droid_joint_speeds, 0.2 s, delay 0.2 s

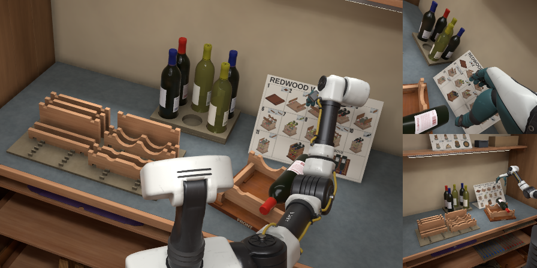R joints 69 49 60 40 -87 -18, 559 -631 328, 18 -3 -98, 98 -12 18, 88, tips 15 -5 124, 21 98 125, 4 98 126, -12 98 122, -28 99 105. Torso joints 326. Base. Camera -573 253 1262, 73 -32 -61, -34 -94 10

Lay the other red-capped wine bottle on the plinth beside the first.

[0.14, -0.04, -0.13, -0.12, 0.03, -0.01, 0.09, 0.000, 0.000, 0.000, 0.000, 0.000, 0.000, 0.000, 0.000, 0.000, 0.000, 0.000, 0.000, 0.000, 0.000, 0.000, 0.000, 0.000, 0.000, 0.00]
